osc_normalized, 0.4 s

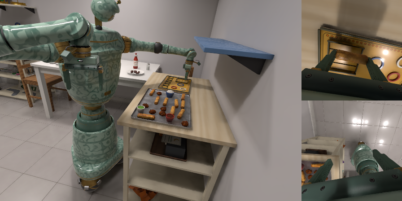R 363 -325 220, 0 0 -100, -82 -58 0, 110. L 492 643 60, -1 -1 -100, 21 -98 1, 81. Base. Camera 852 -699 460, -42 80 -44, 86 50 8

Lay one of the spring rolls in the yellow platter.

[0.000, 0.000, 0.000, 0.000, 0.000, 0.000, -1.00, 0.013, 0.099, -0.032, -0.005, -0.002, 0.006, -0.45, 0.000, 0.000, 0.000]
